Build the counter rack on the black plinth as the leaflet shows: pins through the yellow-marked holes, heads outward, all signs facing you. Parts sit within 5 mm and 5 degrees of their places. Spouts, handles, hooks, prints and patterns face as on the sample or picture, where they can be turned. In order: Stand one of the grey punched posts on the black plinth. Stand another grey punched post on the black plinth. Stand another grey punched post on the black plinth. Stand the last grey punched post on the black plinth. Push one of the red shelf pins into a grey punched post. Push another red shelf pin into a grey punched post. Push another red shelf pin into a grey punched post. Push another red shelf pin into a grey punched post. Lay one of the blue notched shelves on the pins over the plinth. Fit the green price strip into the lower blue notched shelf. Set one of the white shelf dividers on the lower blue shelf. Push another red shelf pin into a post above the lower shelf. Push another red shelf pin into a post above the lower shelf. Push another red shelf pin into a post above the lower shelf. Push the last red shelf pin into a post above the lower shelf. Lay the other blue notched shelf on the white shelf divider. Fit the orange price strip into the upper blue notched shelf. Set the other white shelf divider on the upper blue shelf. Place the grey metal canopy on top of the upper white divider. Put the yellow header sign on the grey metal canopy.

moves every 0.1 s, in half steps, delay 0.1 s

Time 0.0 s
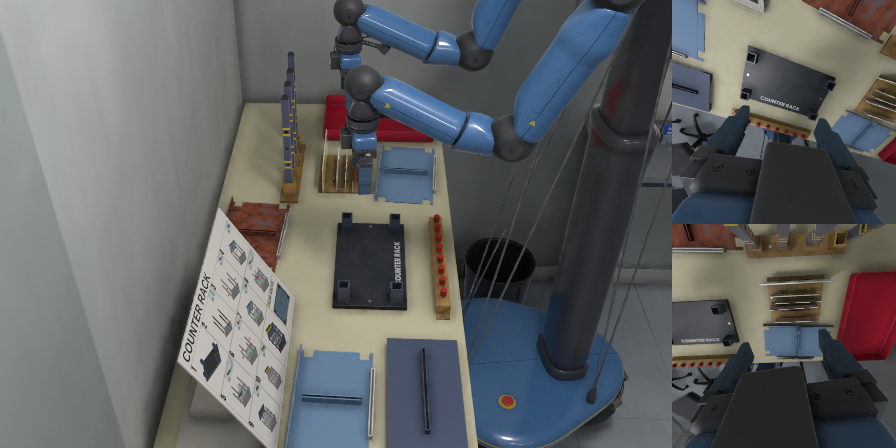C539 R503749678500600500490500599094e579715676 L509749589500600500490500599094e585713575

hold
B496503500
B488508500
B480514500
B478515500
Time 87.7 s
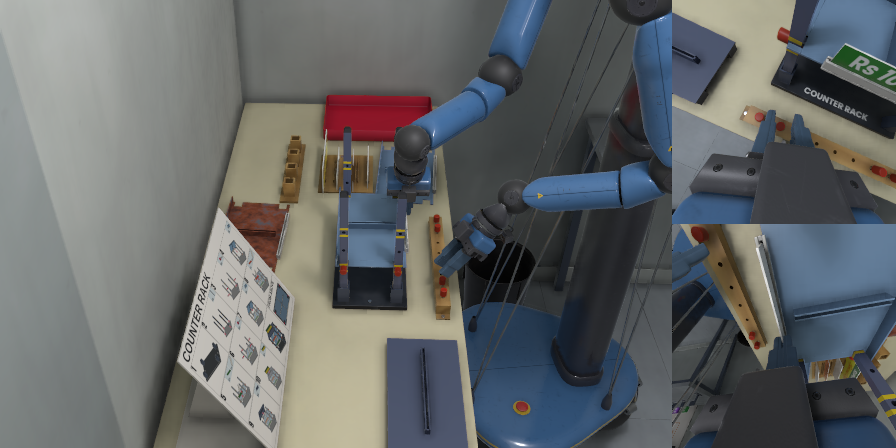C539 R536780600501596526400500503001e590714642 L554795567437576486478500597025e660716552

hold
hold
R500500500
hold
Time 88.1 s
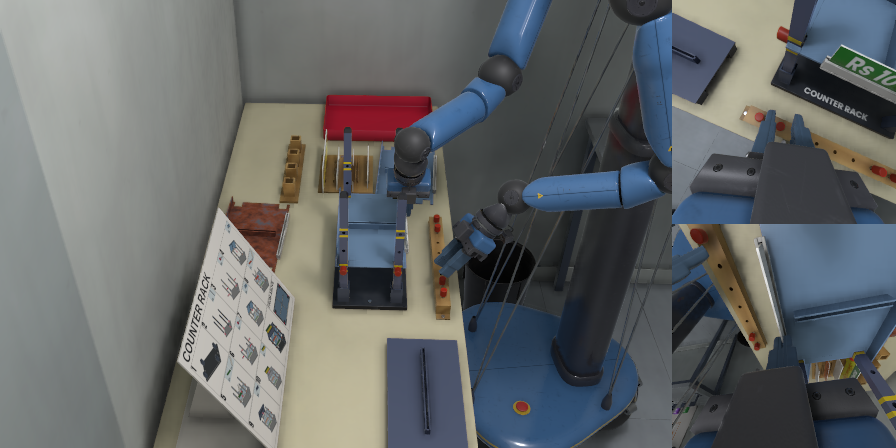C539 R536780600501596526400500503001e590714642 L554795567437576486478500597025e660716552

R500500500500500500510
R500500500500500500509
hold
hold
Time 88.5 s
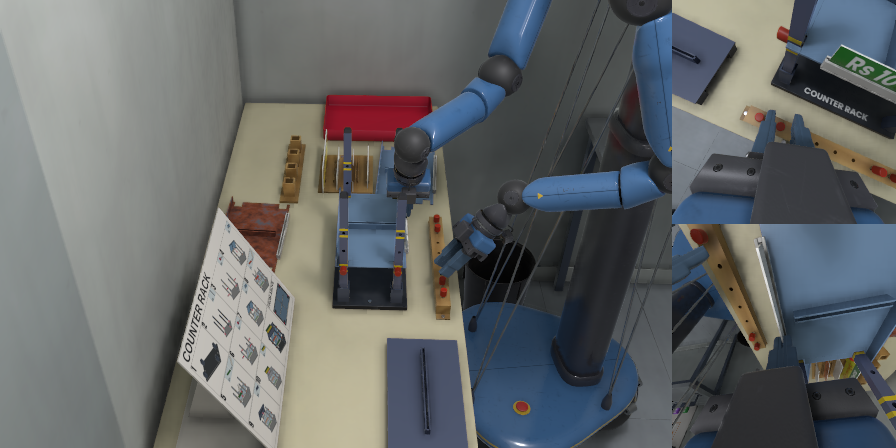C539 R536780600501596526400500503001e590714642 L554795567437576486478500597025e660716552

hold
hold
R500498500
R500486500
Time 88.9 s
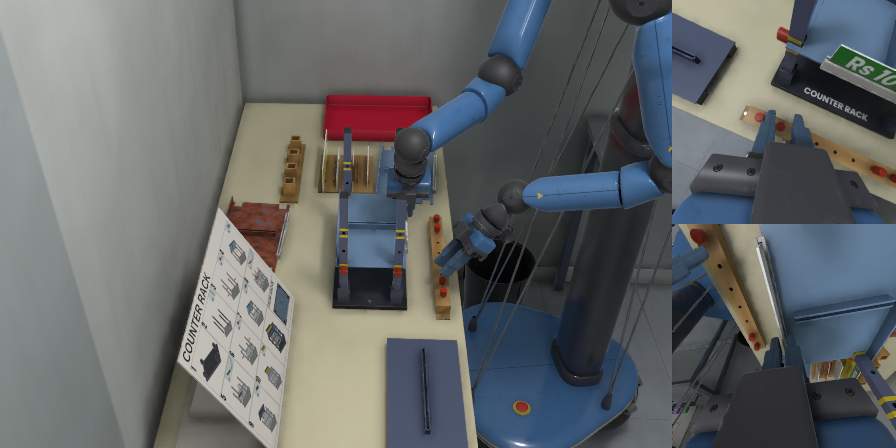C539 R536780600501596526400500503009e590714642 L554795567437576486478500597025e660716552

R501476501500500500507
R504470504
R508472509
R523484526501500501500
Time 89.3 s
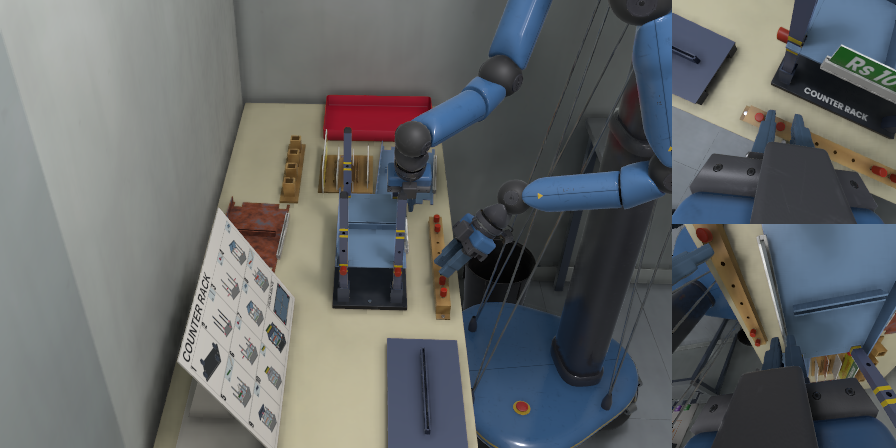C539 R536774600501597526400500503013e591715644 L554795567437576486478500597025e660716552

R541496544504500501500
R555506562506500503500
R558512576506500505500
R549516586506498505500
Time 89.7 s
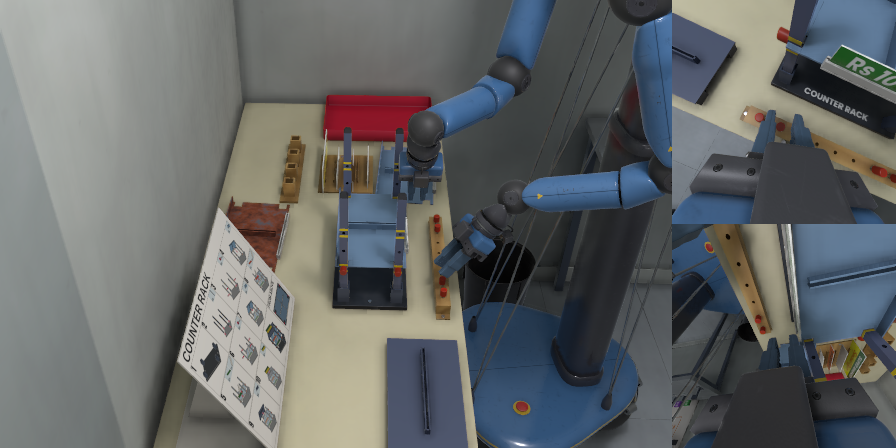C539 R546774611499596529400498503016e602721655 L554795567437576486478500597025e660716552

R535520593504498504500
R518524600503498503500
R504526600504498501500
R490526598506500503500
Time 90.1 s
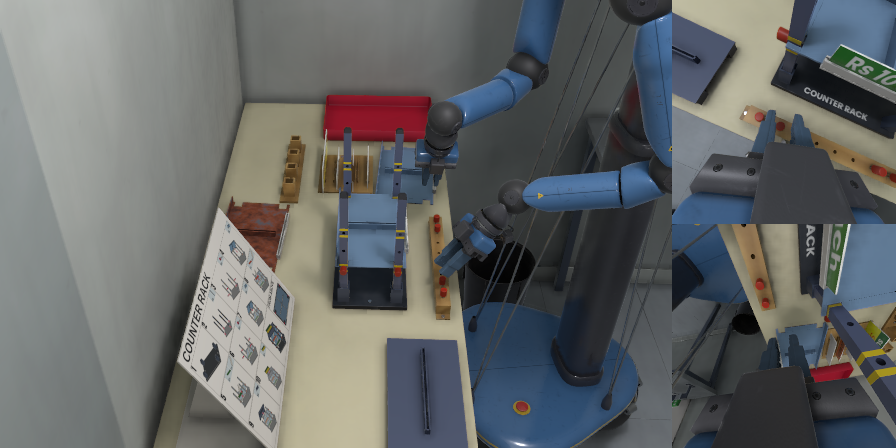C539 R553778629496595531400495501016e612723667 L554795567437576486478500597025e660716552

R477526598507500501500
R464524594
R454524588504500498500
R444522584507500498500
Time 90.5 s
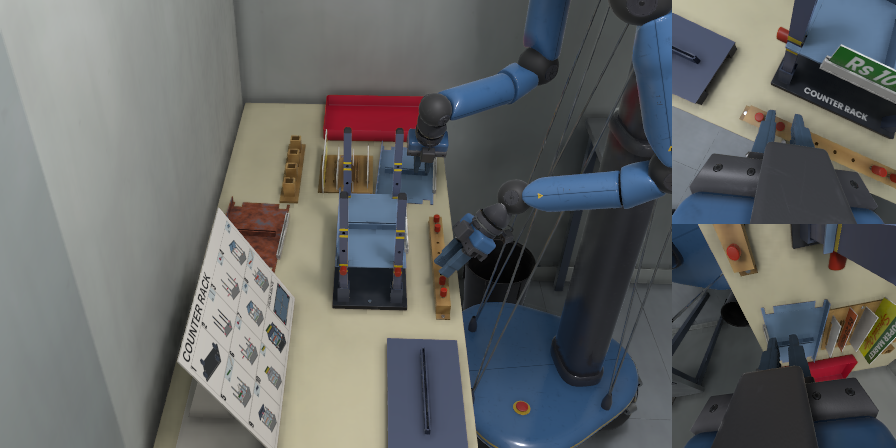C539 R548784651495594534400495501016e619723672 L554795567437576486478500597025e660716552

R437522580507502498500
R432522576505502497500
R429522573505502497500
R429522573507502498500
